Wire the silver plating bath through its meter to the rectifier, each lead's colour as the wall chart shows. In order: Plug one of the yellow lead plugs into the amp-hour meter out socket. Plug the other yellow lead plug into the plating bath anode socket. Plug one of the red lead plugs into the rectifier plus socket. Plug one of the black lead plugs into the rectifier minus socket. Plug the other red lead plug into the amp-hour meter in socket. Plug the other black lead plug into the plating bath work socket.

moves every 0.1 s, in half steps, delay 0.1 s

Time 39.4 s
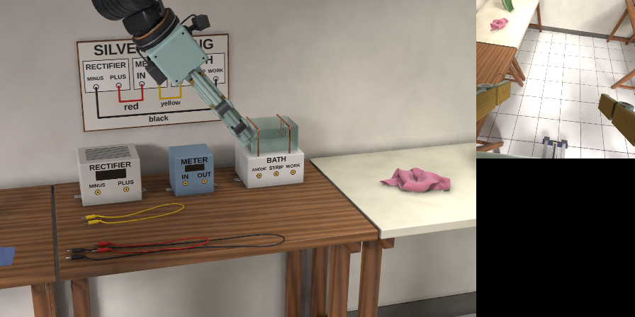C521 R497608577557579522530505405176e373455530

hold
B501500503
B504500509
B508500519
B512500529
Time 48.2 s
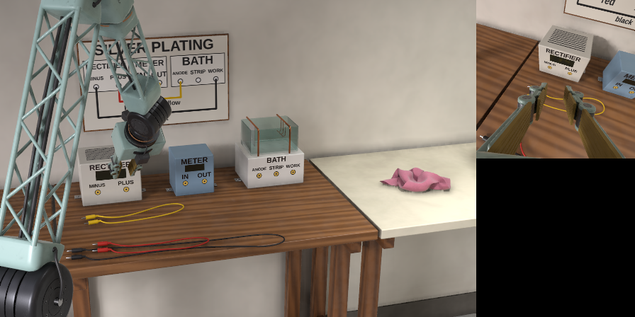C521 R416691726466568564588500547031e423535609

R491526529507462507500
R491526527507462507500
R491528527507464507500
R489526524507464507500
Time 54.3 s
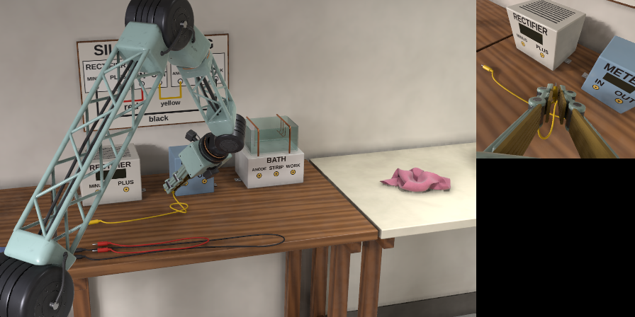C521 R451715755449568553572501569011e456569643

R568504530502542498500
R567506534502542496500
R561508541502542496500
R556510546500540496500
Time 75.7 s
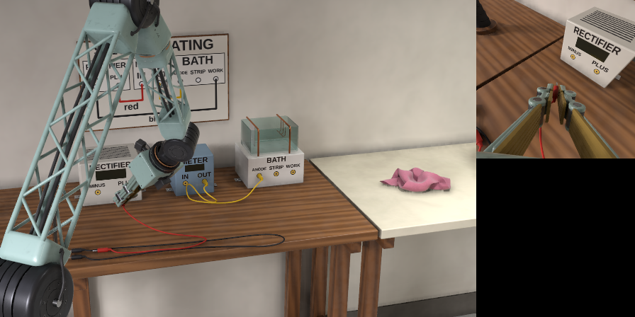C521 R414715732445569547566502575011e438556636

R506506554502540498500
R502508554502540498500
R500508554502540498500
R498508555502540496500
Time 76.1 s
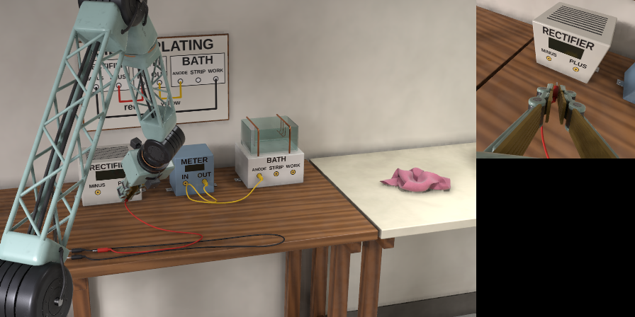C521 R415717744460569560584502554011e431555638

R498510553502540496500
R498512547502534496500
R495512541502526498500
R494510533502516498500
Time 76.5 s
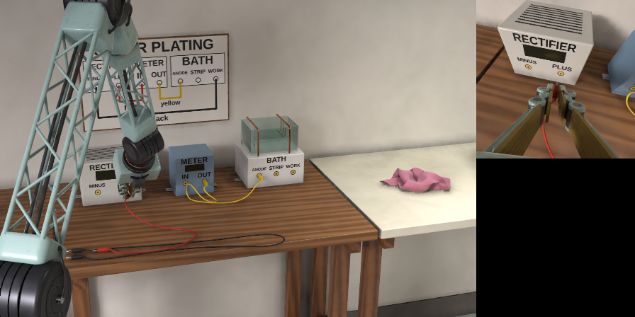C521 R414719754476570568595501532011e422556641

R493508527
R496504517
hold
hold
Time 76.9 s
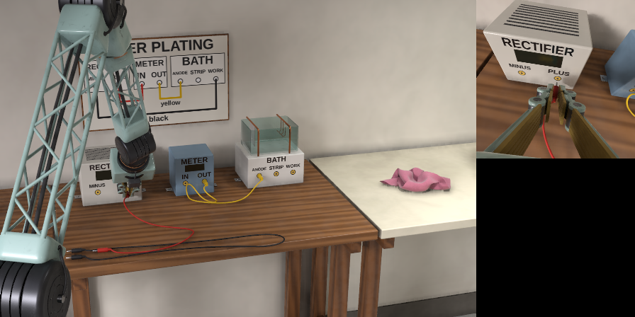C521 R413720759480569569596500527011e419558645

hold
R498500504
R497500508
R495500513500498500500
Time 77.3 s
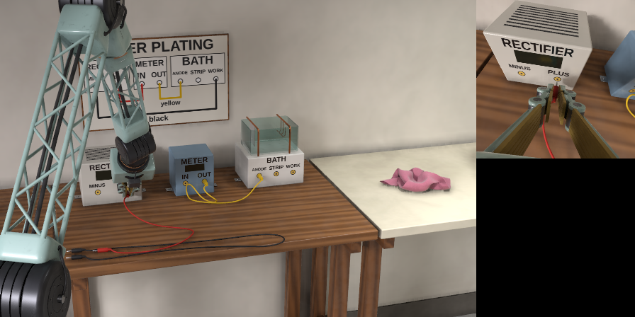C521 R413720759480569569596500527011e418558645

R498498514
R498498516
R496500517
R494500517
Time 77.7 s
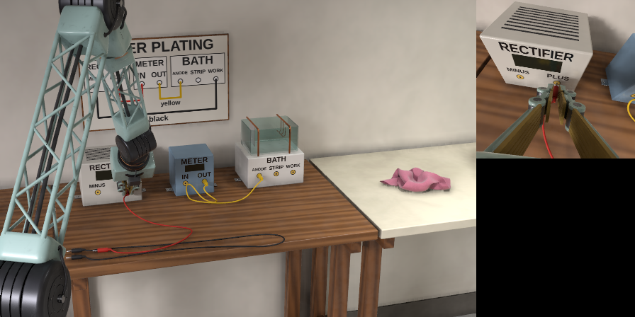C521 R413720762480570569596500528011e418559646

R494500519
R494500519
R494500521
R494500519
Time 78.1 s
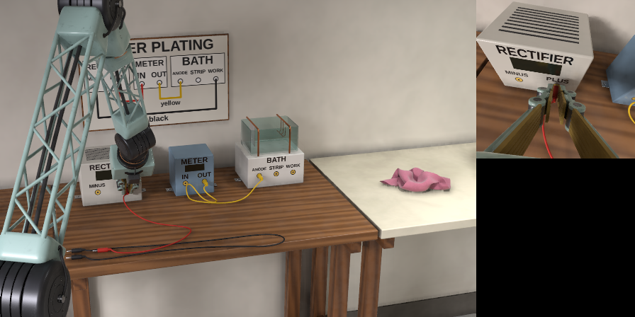C521 R412720765480570568596500528011e417560647

hold
hold
R498500504504500502500
R500500498
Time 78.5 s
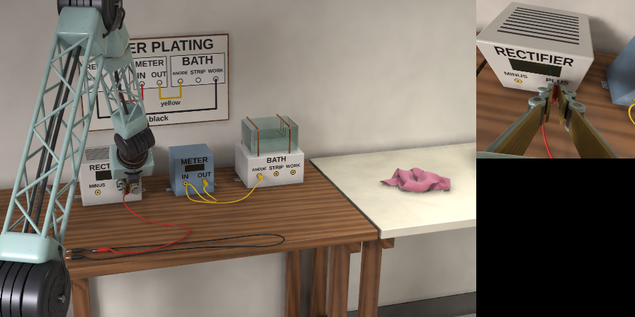C521 R412720765480570568596500528011e417560647

R500500496
hold
hold
R500500498500500500516
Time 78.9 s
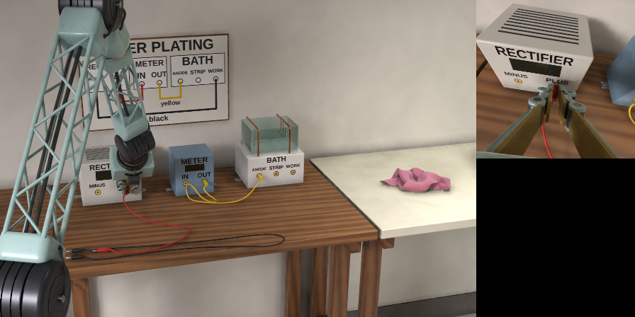C521 R412720765480570569596500528011e418560647

hold
hold
hold
R501492490
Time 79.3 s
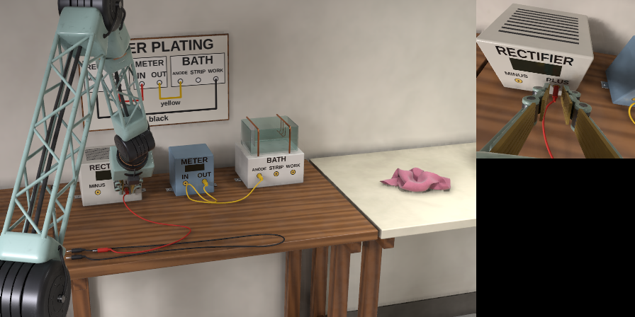C521 R412720764480569570596500527027e417560647

R505480473500498500500
R507470457500490500500
R506472449500476500500
R504478445498466500500
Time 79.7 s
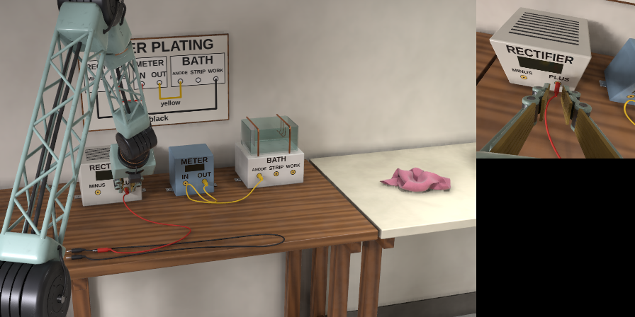C521 R413716758477569569595499532027e419556643

R501484439498462502500
R498486436498460502500
R498490436498458502500
R496494436496458502500
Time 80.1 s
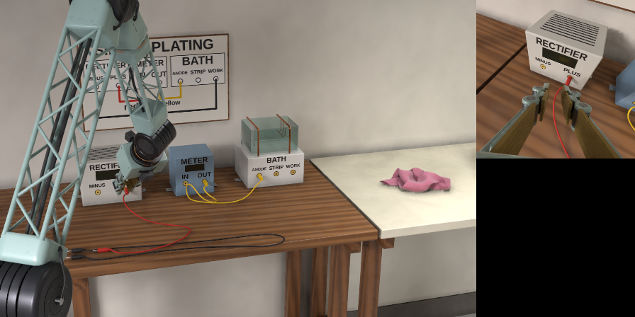C521 R413712745461569561584498555027e427553636

R496496436496458502500
R496498434498460502500
R496500434498460502500
R492504434496458502500
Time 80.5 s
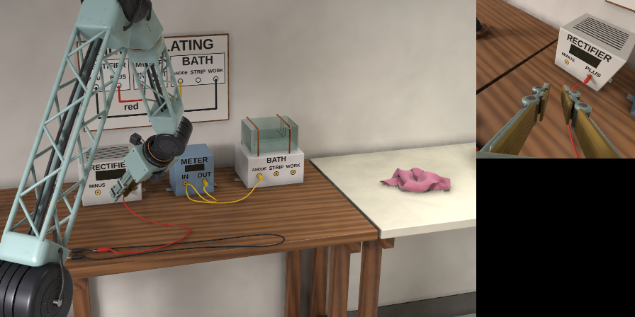C521 R412711732446569549566498575027e434552633

R492506436496458502500
R492508436496458502500
R492508434496458502500
R490512437496458500500
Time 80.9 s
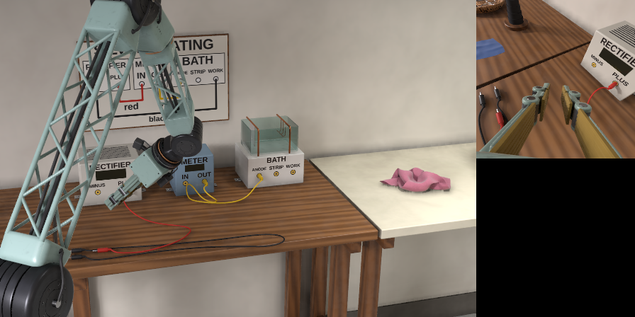C521 R411711718435569531542499591027e439554633

R489514439498458500500
R487516439498460500500
R487520439496460502500
R485522439496458500500
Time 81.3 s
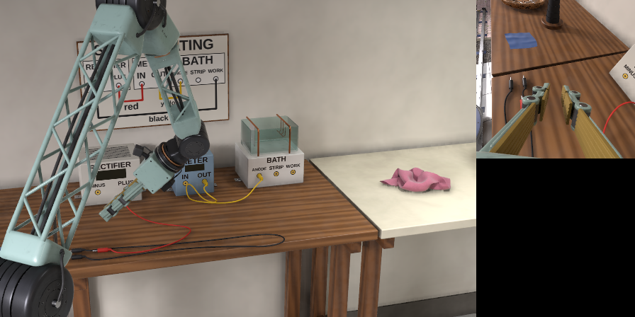C521 R408714704428569510512499599027e442558637

R485528443498458500500
R482530448498462500500
R483534460496466500500
R483532472496474500500
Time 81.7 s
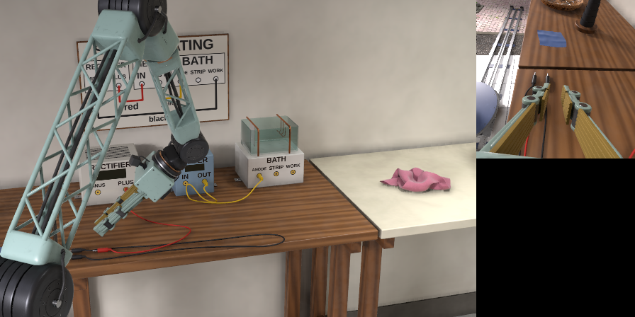C521 R405720694428569493489499599027e441561641

R486530484498486500500
R489524489498494500500
hold
hold
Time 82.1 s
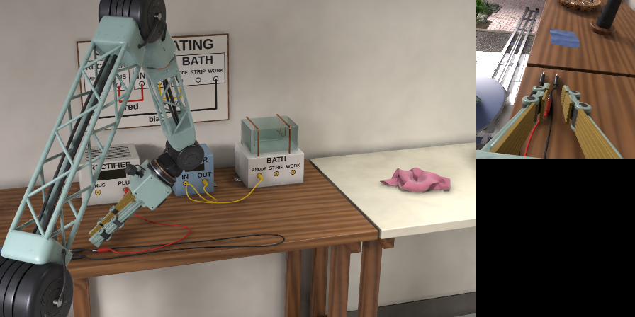C521 R402725690428568485479500598027e440566647

hold
R481504496500502498500
R463506490
R452510490502504500500
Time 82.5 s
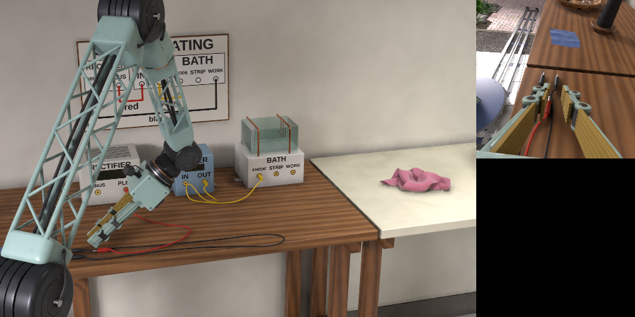C521 R400726690429569485480500598027e439566647

R456514489
R469516494500502500500
R479516496
R492512499
